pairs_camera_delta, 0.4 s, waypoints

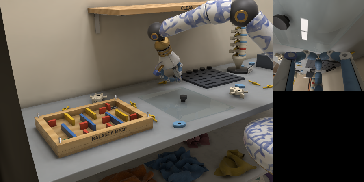R 177 -48 1294, 39 73 56, -34 -45 83, 10, tips 0 -14 132, 11 6 132, -11 6 133. Base. Camera 433, -3 -95 -32

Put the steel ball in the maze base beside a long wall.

position x=-9 y=+33 z=-120 rotation rx=-13.9 ry=-17.2 rz=+3.9 grip=-10 thumb thumb_x=+0 thumb_y=+7 thumb_z=-5 index index_x=-8 index_y=-4 index_z=-6 middle middle_x=+10 middle_y=-5 middle_z=-7
